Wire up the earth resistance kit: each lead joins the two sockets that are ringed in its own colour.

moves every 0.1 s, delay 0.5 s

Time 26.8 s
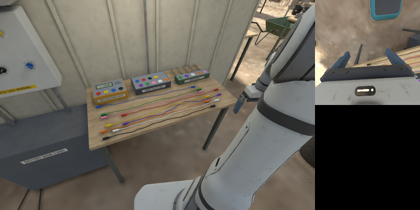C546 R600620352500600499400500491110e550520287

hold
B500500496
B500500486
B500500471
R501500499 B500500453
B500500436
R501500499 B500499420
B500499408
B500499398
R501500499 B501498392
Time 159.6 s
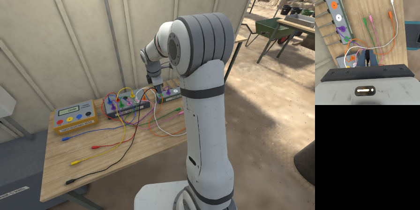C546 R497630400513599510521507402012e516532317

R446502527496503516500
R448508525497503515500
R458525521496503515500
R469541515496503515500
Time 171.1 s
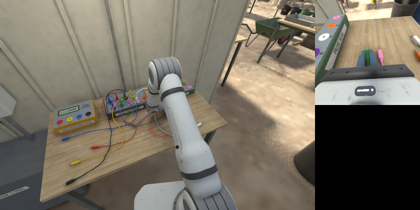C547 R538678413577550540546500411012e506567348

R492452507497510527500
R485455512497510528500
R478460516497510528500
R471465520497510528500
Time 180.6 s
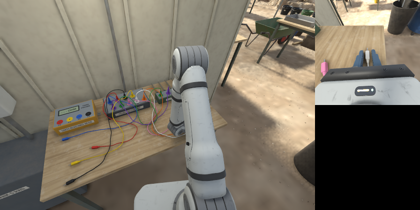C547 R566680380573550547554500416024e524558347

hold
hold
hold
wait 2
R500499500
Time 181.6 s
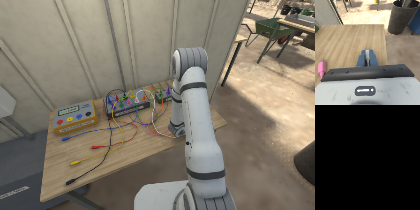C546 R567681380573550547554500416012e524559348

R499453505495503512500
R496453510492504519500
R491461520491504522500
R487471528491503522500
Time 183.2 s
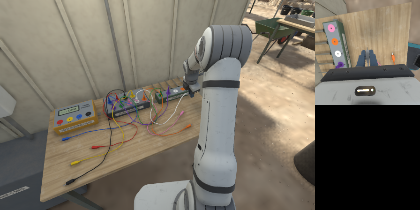C546 R550650417509599510535506407012e539542333

R483511530492503518500
R488517522494503514500
R493527511496502509500
R498527503
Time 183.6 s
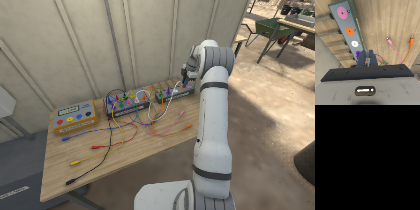C547 R540649437472596495528503404012e545565351

R499519500
R500510500
R500504499500500500500
hold
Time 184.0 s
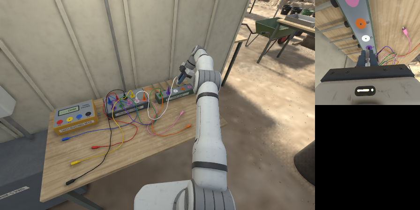C547 R535656446453587489524500403012e548591362

hold
hold
hold
hold
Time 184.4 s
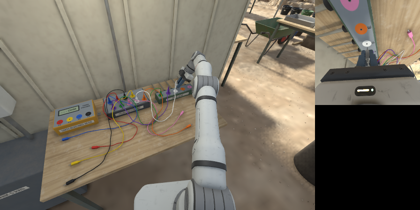C546 R535661447452587488524500403012e549595363

hold
hold
R500501500
R499507500
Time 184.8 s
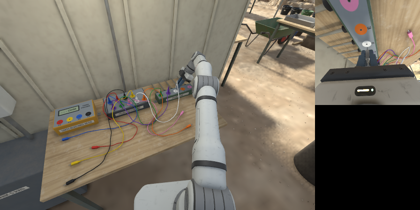C546 R535661447452587488524500403012e549594363

R499512500500500501500
R497511500
R496507500
R497504499
R499504499
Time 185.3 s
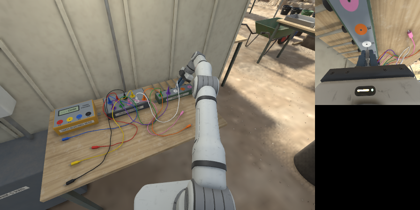C546 R535662447452587488524500403012e549595363

R501505500
R500506500
R500504500
hold
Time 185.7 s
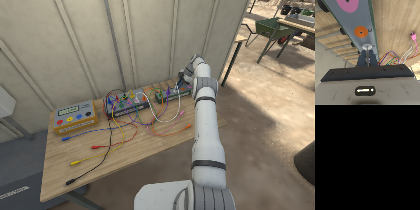C546 R533666447451586488524500403012e548597363

hold
R500507500
R500511500
R500513500
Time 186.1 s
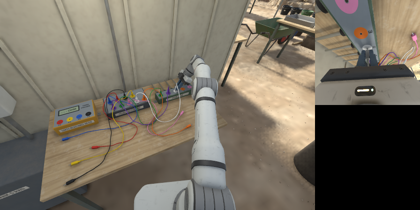C546 R534667447451586489524501403012e548597364

R500515500
R500517500
R500518500
R500516500
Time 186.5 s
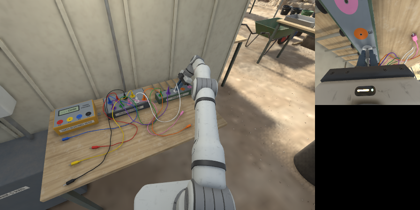C546 R534668447451586489524501403012e549598364

R500515500
R500511500
R500506500
R500502500
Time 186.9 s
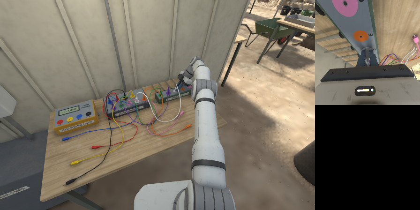C546 R534669448450586489524501403012e549600365

R500499500
hold
hold
hold
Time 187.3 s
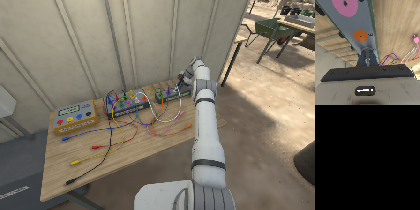C546 R534669447450586489524501403012e549600364

R500498500500500500512
hold
hold
R500499499
hold
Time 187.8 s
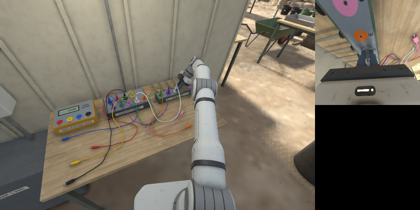C546 R534669447451586488524500403012e548599364

R503496500
R506489501
R513477502501500498500
R518468502502500496500
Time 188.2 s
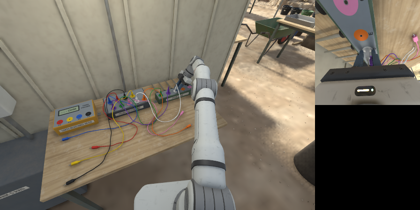C546 R534668447451586488524500403024e548599364

R515468494503499493500
R509477483504498490500
R504482477505498487500
R501486470506497485500
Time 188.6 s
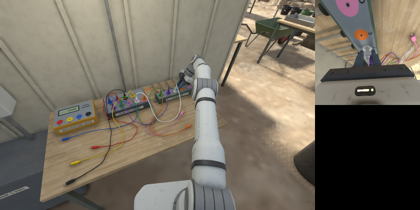C547 R536664447452587489524500403024e550597363

R497490463507497482500
R494493455508496479500
R491496450509496478500
R490499447510496477500
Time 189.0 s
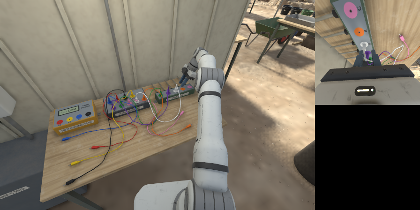C546 R541654442464593493526503403024e548576357

R489499446509496476500
R489499446509496476500
R489500447509496476500
R489500446509496476500
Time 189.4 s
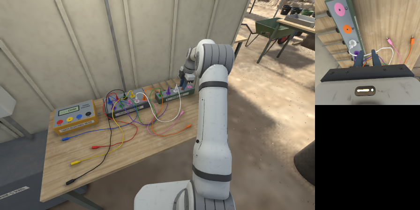C546 R539650425491600504532506405024e539549341

R488500446509496476500
R489502447509497476500
R491506449509497476500
R492514454510496476500
